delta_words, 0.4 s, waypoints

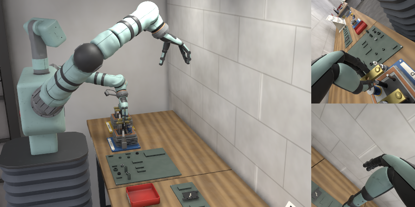R 60 292 1413, 0 100 0, 97 0 24, 81, tips 13 -10 103, 18 89 104, 3 90 105. L -193 716 1995, 0 100 0, -37 0 93, 13, tips 13 -26 104, 20 -51 105, 6 -52 105. Base. Camera 1756, -1 30 95, 100 3 0

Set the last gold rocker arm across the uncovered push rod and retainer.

R right 0 L down 3 close 13t502487497i499507498m499505498 B500500500
